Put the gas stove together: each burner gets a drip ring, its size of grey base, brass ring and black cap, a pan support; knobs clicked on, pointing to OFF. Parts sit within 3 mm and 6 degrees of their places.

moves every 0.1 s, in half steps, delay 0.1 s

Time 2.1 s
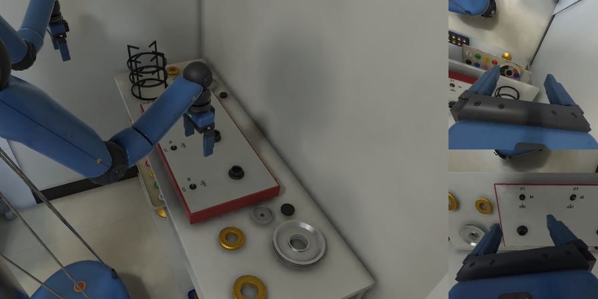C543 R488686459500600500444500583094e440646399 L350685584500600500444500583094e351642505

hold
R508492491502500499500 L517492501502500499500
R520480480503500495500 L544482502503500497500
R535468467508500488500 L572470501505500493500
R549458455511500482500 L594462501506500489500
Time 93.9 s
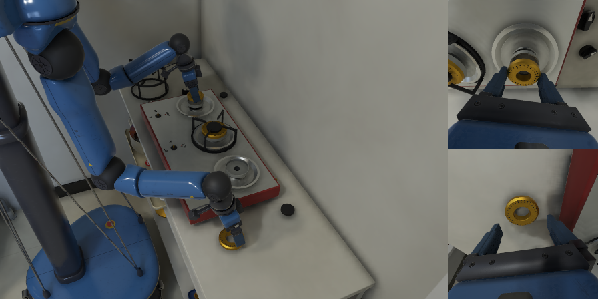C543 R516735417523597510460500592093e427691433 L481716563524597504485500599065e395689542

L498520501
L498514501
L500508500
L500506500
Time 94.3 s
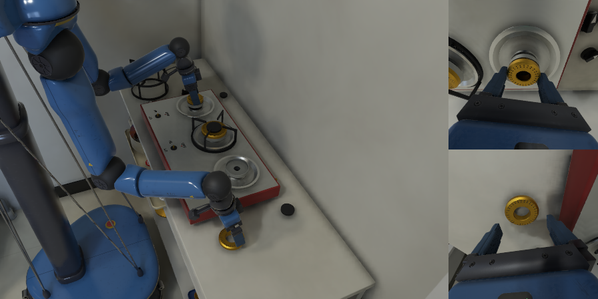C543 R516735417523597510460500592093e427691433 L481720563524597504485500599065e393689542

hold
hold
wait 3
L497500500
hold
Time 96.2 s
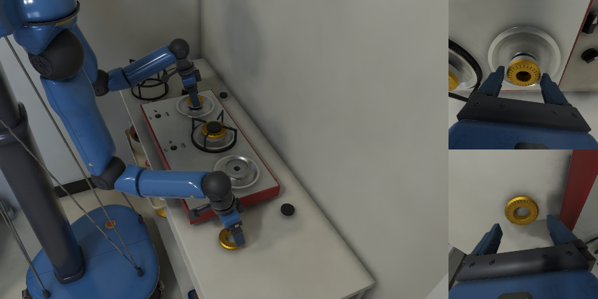C543 R516735417523597510460500592093e427691433 L480720563524597504485500599076e393689542

L529468543500496500500
L544486563500492500500
L551500577500490500500
L552516582502486499500
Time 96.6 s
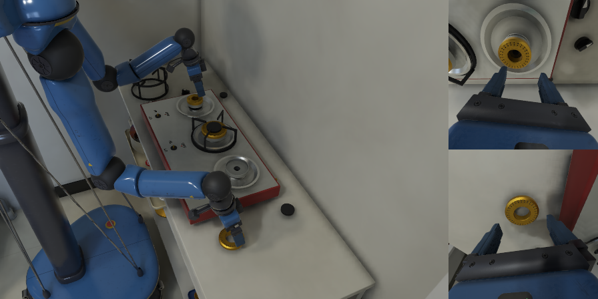C543 R516735417523597510460500592093e427691433 L486713572524597504482500598059e402686546

L552528579502484499500
L551536577500486500500
L551538577500486500500
L551542577500486497500
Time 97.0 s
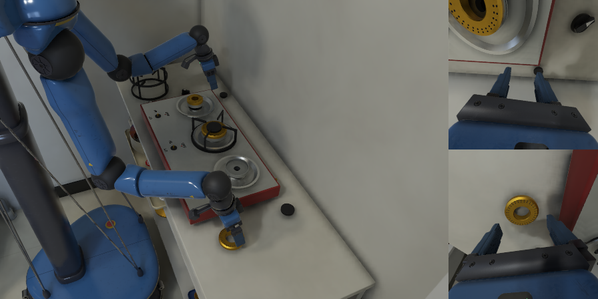C543 R516735417523597510460500592093e427691433 L498719590523597507472500596050e413679555

L551544575500486497500
L541546563502488499500
L526548539502492499500
L512540516502496499500
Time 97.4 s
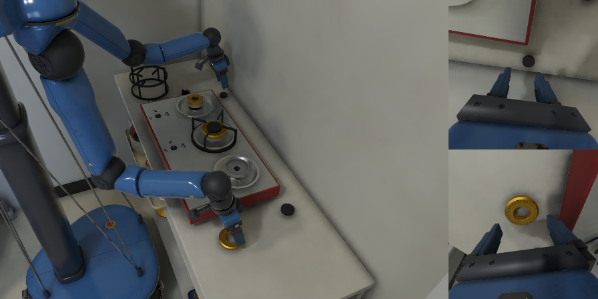C543 R516735417523597510460500592093e427691433 L509729606523597509462500593050e424669564

L504524505502498499500
L500510500
hold
L500500500
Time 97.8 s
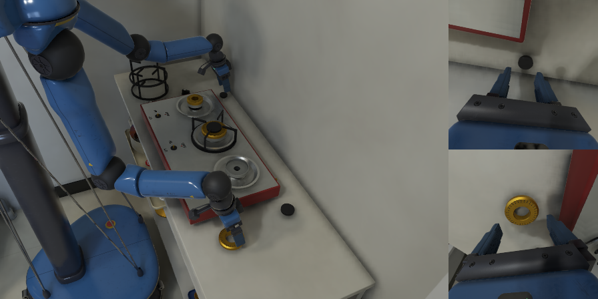C543 R516735417523597510460500592093e427691433 L510735608523597510460500592050e427666566

hold
hold
L500516503
L500534506
L500536503
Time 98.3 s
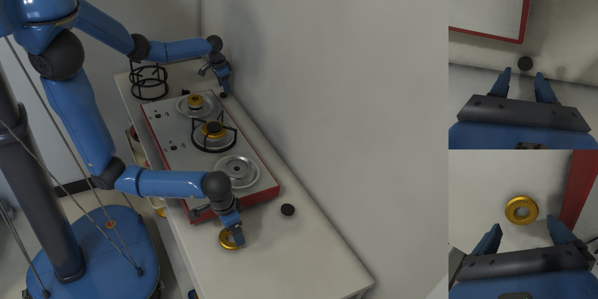C543 R516735417523597510460500592093e427691433 L510738608523597510460500592050e427666566

L500528500
L500524500
L500520500
L497512500
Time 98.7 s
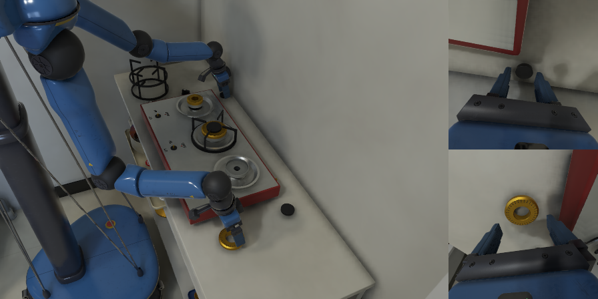C543 R516735417523597510460500592093e427691433 L510744609523597510460500592050e429663567

hold
hold
L500498500500500500460
L500498500500500500460
L500498500500500500460
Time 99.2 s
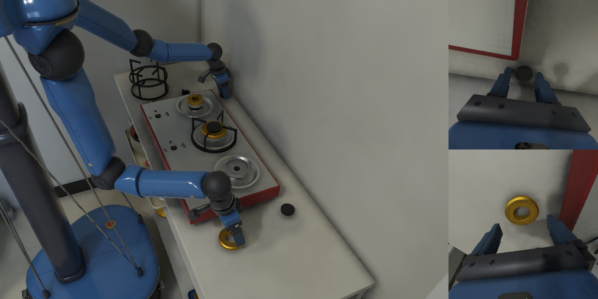C543 R516735417523597510460500592093e427691433 L510745609523597510460500592050e430662567

L500500500500500500460
hold
hold
L499496498
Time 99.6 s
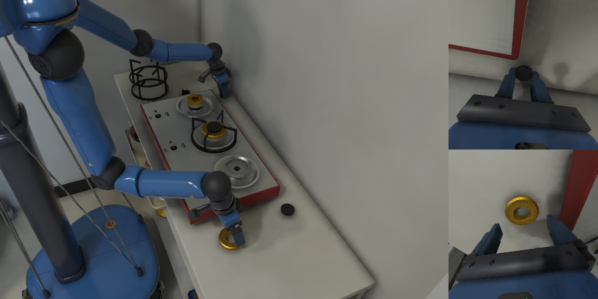C543 R516735417523597510460500592093e427691433 L510745609523597510460500592034e430662568

L498474494
L494448490
L485426476
L476416463
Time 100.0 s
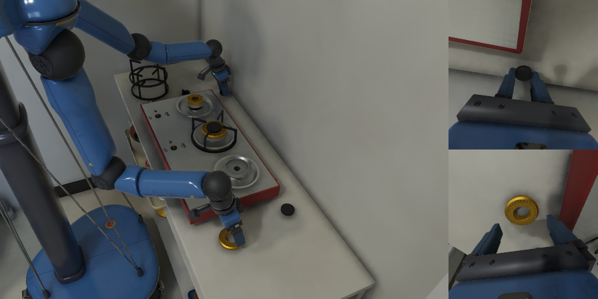C543 R516735418523597510460500592093e427691433 L510739608523597510460500592034e426666565

L465418451
L459426440
L454438429
L450450421
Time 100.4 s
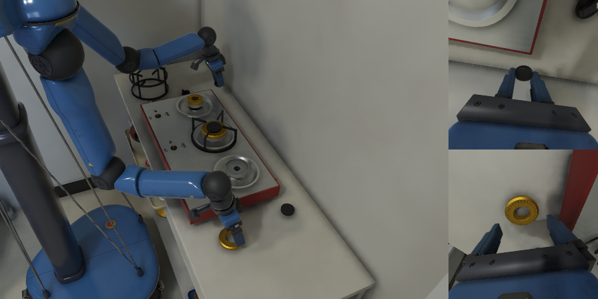C543 R516735417523597510460500592093e427691433 L503722597524597510461500592034e417676558

L448458418
L445462418
L442468415
L445476415
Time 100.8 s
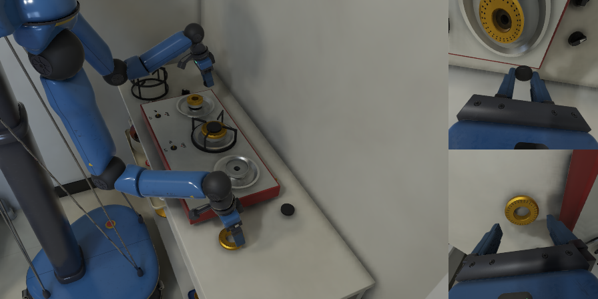C543 R516735417523597510460500592093e427691433 L490711577524597510460500592034e404685547

L455498430
L468520451
L483524475
L494518490
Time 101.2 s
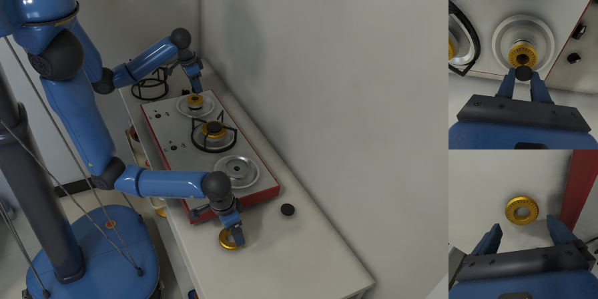C543 R516735417523597510460500592093e427691433 L481710565523597510461500592034e397688542

hold
hold
hold
hold
hold
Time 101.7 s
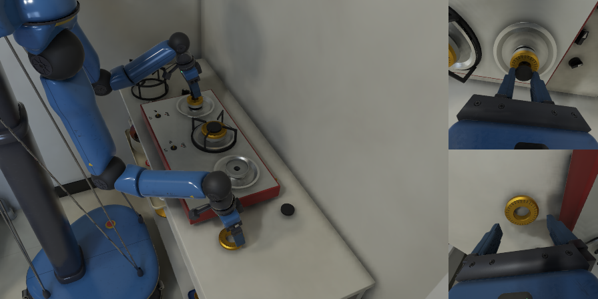C543 R516735417523597510460500592093e427691433 L480713563523597510461500592034e396689542

R500522500 L500508500
R503544500 L500516500
R500546500 L500520500
R500538500 L500518500
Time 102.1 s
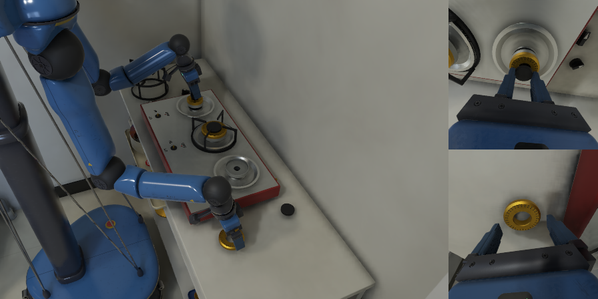C543 R516741417523597510460500592093e426691433 L481715563523597510461500592034e395689542

R500522500 L500512500500498500500
hold
L500502500
hold
hold
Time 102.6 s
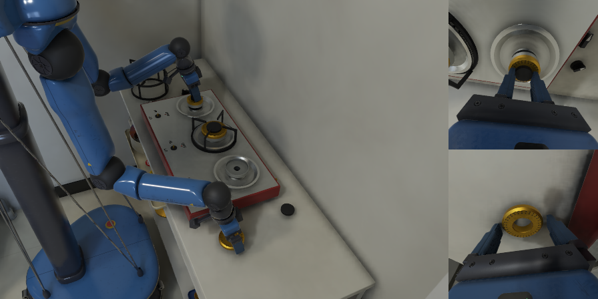C543 R516745417523597510460500592093e426691433 L481718563523597510460500592034e394689541

R500500500498502501460 L500500500500500500511
R500500500498502501460
R500498500500500500460
hold
R500500500500500500460
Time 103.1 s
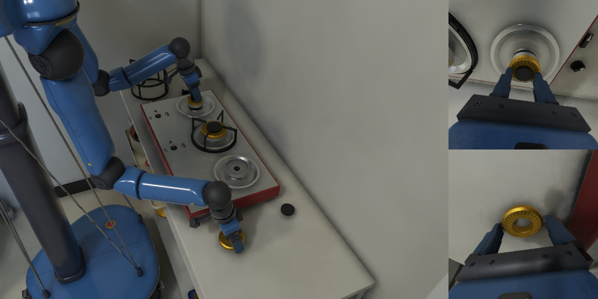C543 R516745418522597510460500592082e426691433 L481718563523597510460500592045e394689541

R500500500500500500490
R500486503500500500490 L498488501
R500460506500500500490 L495468504
R502432514 L483460523500496500477
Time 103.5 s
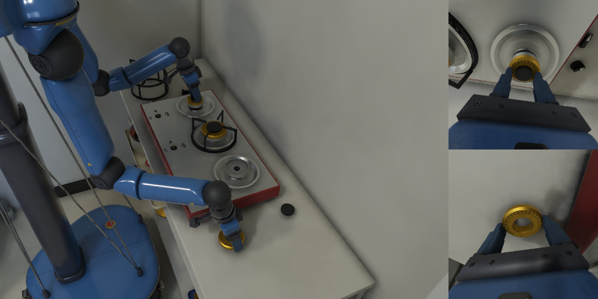C543 R516744418522597510460500592079e426691434 L481717563523597510460500592045e394689541

R504410529 L461470550500490500500
R503408550 L444480570498484501500
R503422571 L436484582500478500500
R505438585 L434486586501472502500
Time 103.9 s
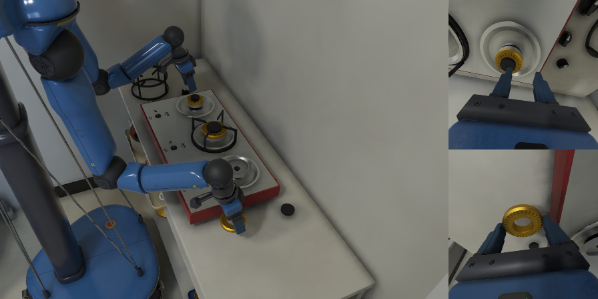C543 R517727424523597509460500592079e428691434 L473710573522597511453500588041e393689544

R509450593 L433488584501470502500
R510458597 L433488584500468500500
R507466600 L433488587500466500500
R507472603 L433486587503466500500
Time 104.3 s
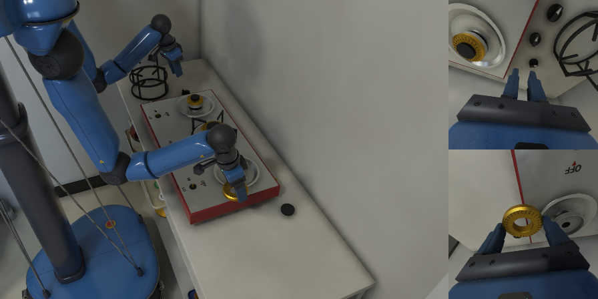C543 R519714447523597509461501592079e433690439 L457707594519597516432501574022e387690548

R508478604 L433486587504466499500
R506494593 L431486586503468497500
R505516570 L431486586503470497500
R504524541 L434486583503472500500
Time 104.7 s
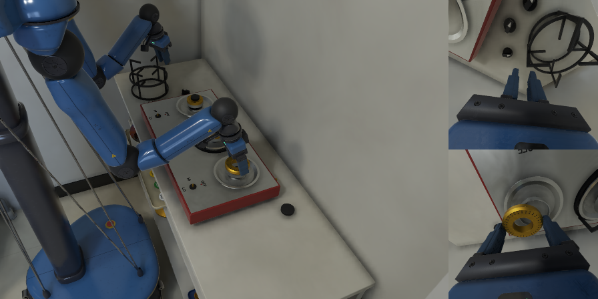C543 R520711466522597509461501592079e437689443 L443704611516596521418501557022e386690551

R502518517 L437488581503474500500
R500508503 L447500564500478503500
R499502498 L469520537495486504500
L486530515497492503500
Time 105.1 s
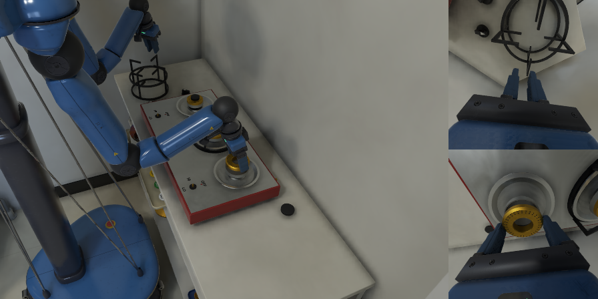C543 R520716472522597509460500592079e437689444 L429703629510597524408500539022e385688559

L495524504498496501500
L498512501
L500504500
hold
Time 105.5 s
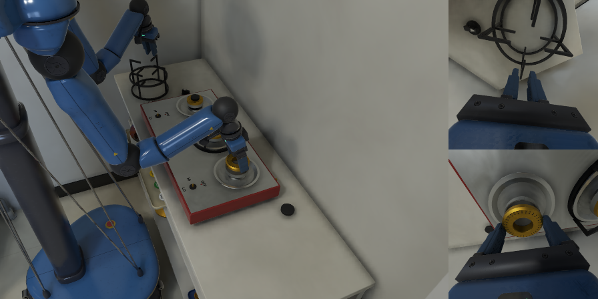C543 R521716472522597509460500592079e437689444 L428708631509597523407500536022e384688558

hold
hold
R500508500 L502518499
R500518500 L503534500501502502500
R500518500 L503536500
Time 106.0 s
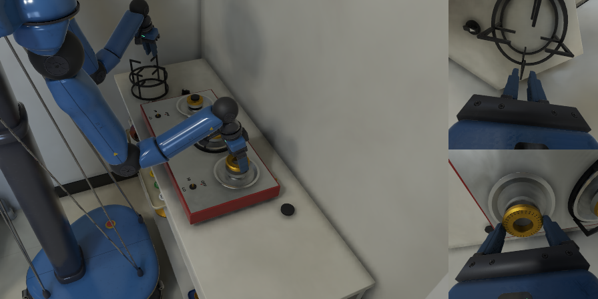C543 R521717472522597509460500592079e436689444 L428710630509597523407500537022e384689557

R500514500 L502530499
R500510500 L500518500
R499506498
hold
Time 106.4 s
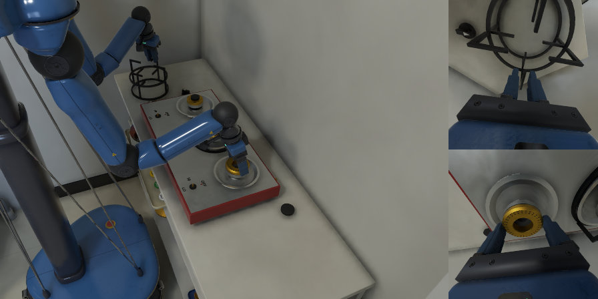C543 R521720472522597509460500592079e435689444 L429716630508597523407499537022e383689555

hold
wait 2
L500498497
hold
hold
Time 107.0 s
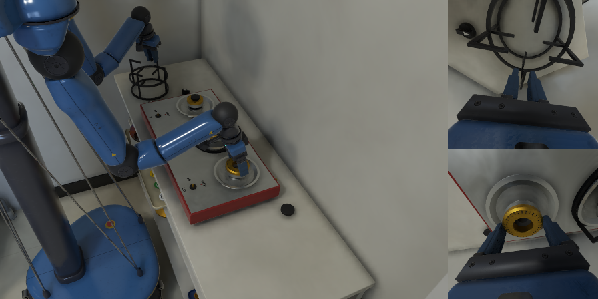C543 R521720472523597510460500592079e435689444 L429716630509597523407499537022e383689555

hold
R500502500500500500511 L500500500500500500478
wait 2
L500498500
R500500500
hold
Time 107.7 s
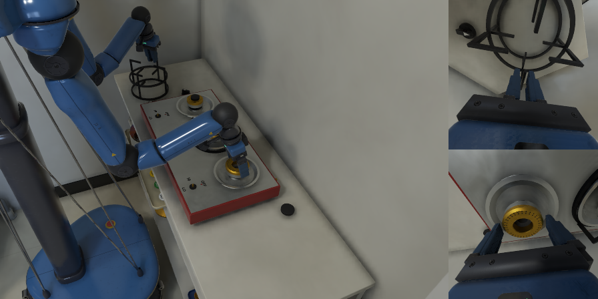C543 R521721472522597509460500592090e435689444 L429716630509597523407499537009e383689555

hold
hold
R502488499 L505488493500502500500
R503466497 L516466481500504500500
